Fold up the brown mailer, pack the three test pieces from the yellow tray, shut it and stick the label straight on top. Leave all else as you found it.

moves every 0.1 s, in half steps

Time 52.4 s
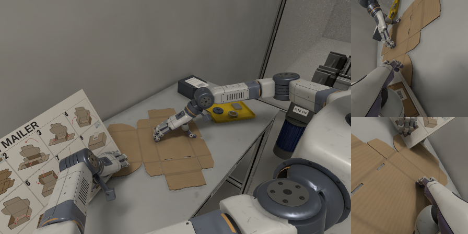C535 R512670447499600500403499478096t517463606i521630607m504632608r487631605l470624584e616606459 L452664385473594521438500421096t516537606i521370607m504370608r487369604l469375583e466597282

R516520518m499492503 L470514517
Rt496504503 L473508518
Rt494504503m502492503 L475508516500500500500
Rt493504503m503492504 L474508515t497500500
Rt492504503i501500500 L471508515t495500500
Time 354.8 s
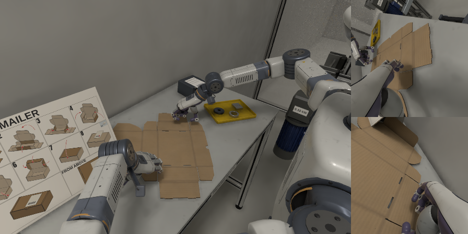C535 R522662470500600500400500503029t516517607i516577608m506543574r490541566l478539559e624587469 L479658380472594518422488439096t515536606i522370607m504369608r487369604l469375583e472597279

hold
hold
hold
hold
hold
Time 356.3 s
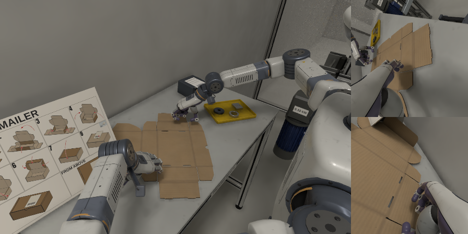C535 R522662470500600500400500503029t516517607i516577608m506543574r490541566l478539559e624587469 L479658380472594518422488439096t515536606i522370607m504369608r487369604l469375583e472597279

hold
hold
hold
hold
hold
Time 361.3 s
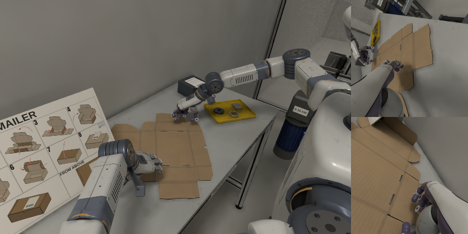C535 R522662470500600500400500503029t516517607i516577608m506543574r490541566l478539559e624587469 L479658380472594518422488439096t515536606i522370607m504369608r487369604l469375583e472597279

hold
hold
hold
hold
hold
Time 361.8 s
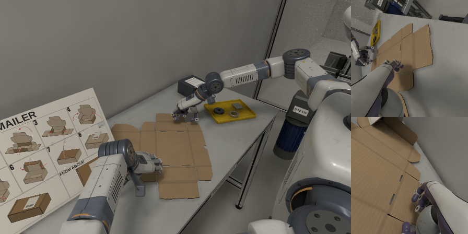C535 R522662470500600500400500503029t516517607i516577608m506543574r490541566l478539559e624587469 L479658380472594518422488439096t515536606i522370607m504369608r487369604l469375583e472597279

hold
hold
hold
hold
hold
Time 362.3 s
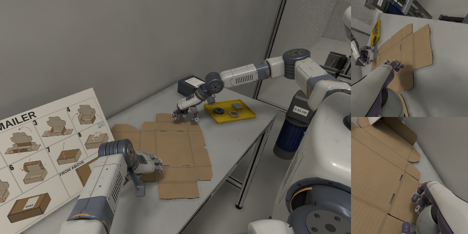C535 R522662470500600500400500503029t516517607i516577608m506543574r490541566l478539559e624587469 L479658380472594518422488439096t515536606i522370607m504369608r487369604l469375583e472597279

hold
hold
hold
hold
hold
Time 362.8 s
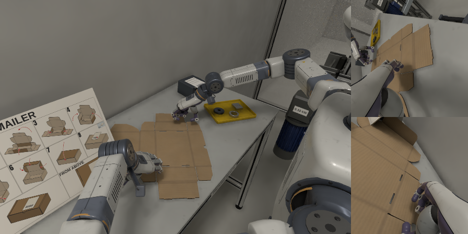C535 R522662470500600500400500503029t516517607i516577608m506543574r490541566l478539559e624587469 L479658380472594518422488439096t515536606i522370607m504369608r487369604l469375583e472597279

hold
hold
hold
hold
hold
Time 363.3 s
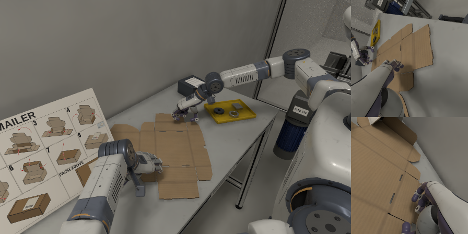C535 R522662470500600500400500503029t516517607i516577608m506543574r490541566l478539559e624587469 L479658380472594518422488439096t515536606i522370607m504369608r487369604l469375583e472597279

hold
hold
hold
hold
hold
hold
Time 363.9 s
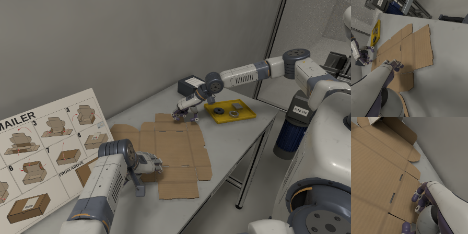C535 R522662470500600500400500503029t516517607i516577608m506543574r490541566l478539559e624587469 L479658380472594518422488439096t515536606i522370607m504369608r487369604l469375583e472597279

hold
hold
hold
hold
hold
hold
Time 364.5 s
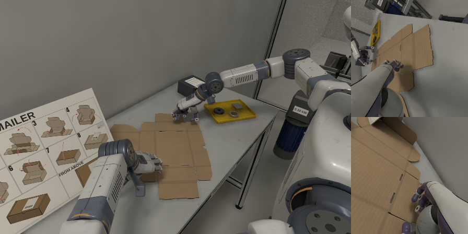C535 R522662470500600500400500503029t516517607i516577608m506543574r490541566l478539559e624587469 L479658380472594518422488439096t515536606i522370607m504369608r487369604l469375583e472597279

hold
hold
hold
hold
hold
hold
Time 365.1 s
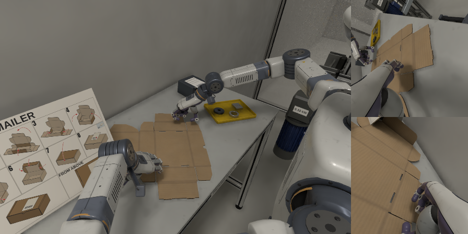C535 R522662470500600500400500503029t516517607i516577608m506543574r490541566l478539559e624587469 L479658380472594518422488439096t515536606i522370607m504369608r487369604l469375583e472597279

hold
hold
hold
hold
hold
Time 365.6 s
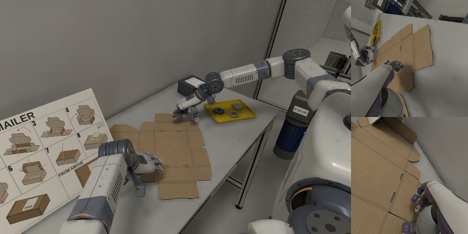C535 R522662470500600500400500503029t516517607i516577608m506543574r490541566l478539559e624587469 L479658380472594518422488439096t515536606i522370607m504369608r487369604l469375583e472597279

hold
hold
hold
hold
hold
hold
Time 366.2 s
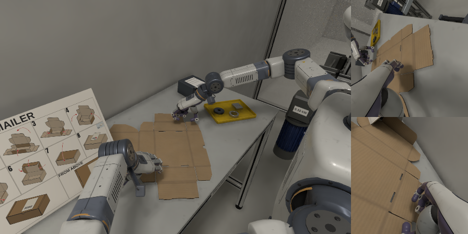C535 R522662470500600500400500503029t516517607i516577608m506543574r490541566l478539559e624587469 L479658380472594518422488439096t515536606i522370607m504369608r487369604l469375583e472597279

hold
hold
hold
hold
hold
hold
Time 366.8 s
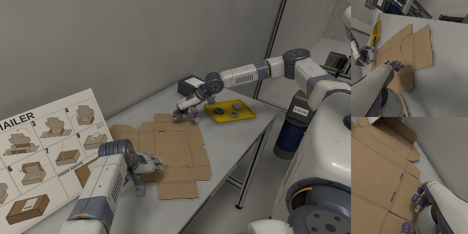C535 R522662470500600500400500503029t516517607i516577608m506543574r490541566l478539559e624587469 L479658380472594518422488439096t515536606i522370607m504369608r487369604l469375583e472597279

hold
hold
hold
hold
hold
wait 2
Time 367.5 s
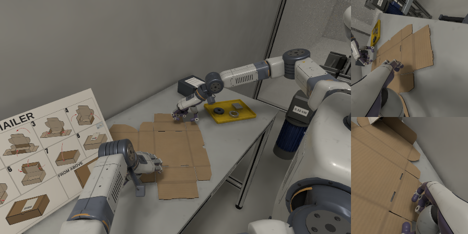C535 R522662470500600500400500503029t516517607i516577608m506543574r490541566l478539559e624587469 L479658380472594518422488439096t515536606i522370607m504369608r487369604l469375583e472597279

hold
hold
hold
hold
hold
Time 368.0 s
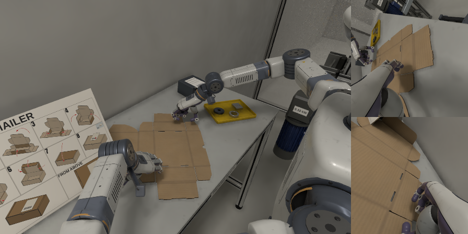C535 R522662470500600500400500503029t516517607i516577608m506543574r490541566l478539559e624587469 L479658380472594518422488439096t515536606i522370607m504369608r487369604l469375583e472597279

hold
hold
hold
hold
hold
hold
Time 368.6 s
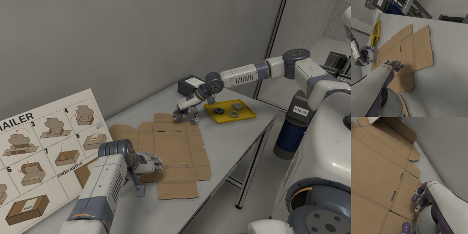C535 R522662470500600500400500503029t516517607i516577608m506543574r490541566l478539559e624587469 L479658380472594518422488439096t515536606i522370607m504369608r487369604l469375583e472597279

hold
hold
hold
hold
hold
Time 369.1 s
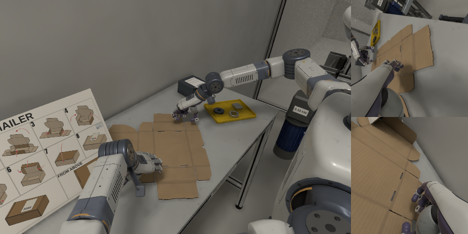C535 R522662470500600500400500503029t516517607i516577608m506543574r490541566l478539559e624587469 L479658380472594518422488439096t515536606i522370607m504369608r487369604l469375583e472597279

hold
hold
hold
hold
hold
hold
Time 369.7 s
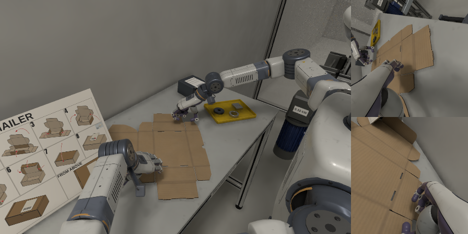C535 R522662470500600500400500503029t516517607i516577608m506543574r490541566l478539559e624587469 L479658380472594518422488439096t515536606i522370607m504369608r487369604l469375583e472597279

hold
hold
hold
hold
hold
hold
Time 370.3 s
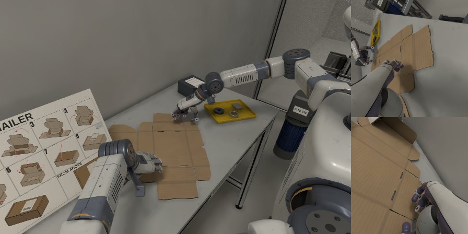C535 R522662470500600500400500503029t516517607i516577608m506543574r490541566l478539559e624587469 L479658380472594518422488439096t515536606i522370607m504369608r487369604l469375583e472597279

hold
hold
hold
hold
hold
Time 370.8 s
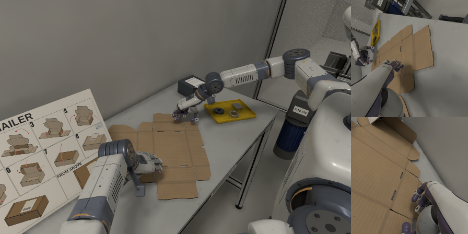C535 R522662470500600500400500503029t516517607i516577608m506543574r490541566l478539559e624587469 L479658380472594518422488439096t515536606i522370607m504369608r487369604l469375583e472597279

hold
hold
hold
hold
hold
hold
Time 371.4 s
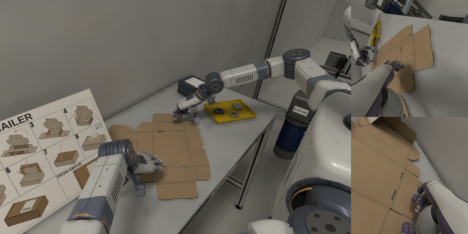C535 R522662470500600500400500503029t516517607i516577608m506543574r490541566l478539559e624587469 L479658380472594518422488439096t515536606i522370607m504369608r487369604l469375583e472597279

hold
hold
hold
hold
hold
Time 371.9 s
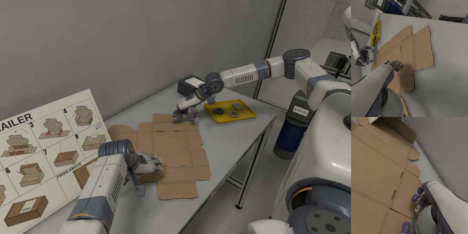C535 R522662470500600500400500503029t516517607i516577608m506543574r490541566l478539559e624587469 L479658380472594518422488439096t515536606i522370607m504369608r487369604l469375583e472597279

hold
hold
hold
hold
hold
hold
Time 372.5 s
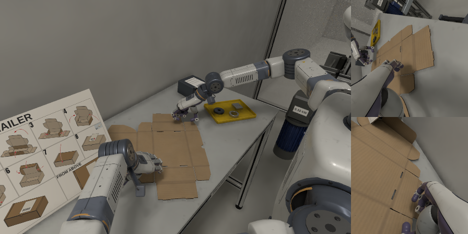C535 R522662470500600500400500503029t516517607i516577608m506543574r490541566l478539559e624587469 L479658380472594518422488439096t515536606i522370607m504369608r487369604l469375583e472597279

hold
hold
hold
hold
hold
hold
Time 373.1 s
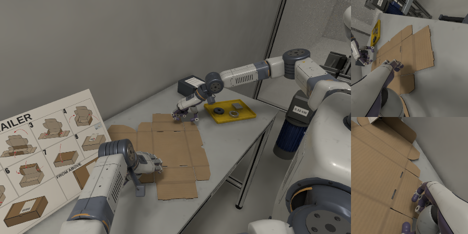C535 R522662470500600500400500503029t516517607i516577608m506543574r490541566l478539559e624587469 L479658380472594518422488439096t515536606i522370607m504369608r487369604l469375583e472597279

hold
hold
hold
hold
hold
hold
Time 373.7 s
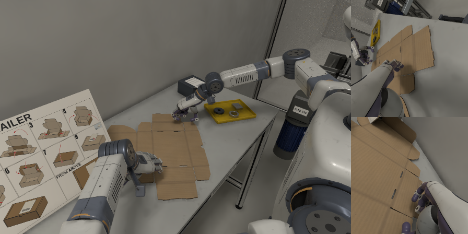C535 R522662470500600500400500503029t516517607i516577608m506543574r490541566l478539559e624587469 L479658380472594518422488439096t515536606i522370607m504369608r487369604l469375583e472597279

hold
hold
hold
hold
hold
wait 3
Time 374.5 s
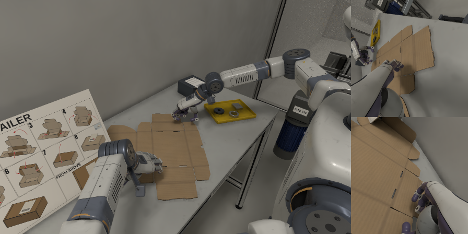C535 R522662470500600500400500503029t516517607i516577608m506543574r490541566l478539559e624587469 L479658380472594518422488439096t515536606i522370607m504369608r487369604l469375583e472597279

hold
hold
hold
hold
hold
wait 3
